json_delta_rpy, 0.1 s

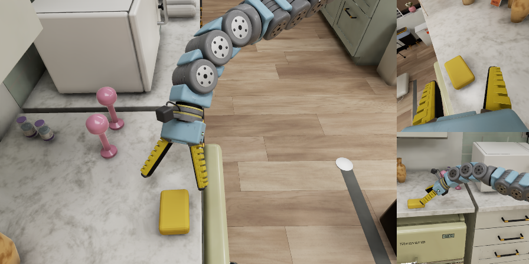R 826 -410 903, 77 -10 -63, -12 -99 0, 92. Base. Camera 1117 -304 1394, -66 -11 -74, -15 99 -2

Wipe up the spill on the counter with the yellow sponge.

{"arm": {"position": {"x": -16.7, "y": -0.4, "z": 11.6}, "rotation": {"roll": 0.0, "pitch": 0.0, "yaw": -1.8}}}
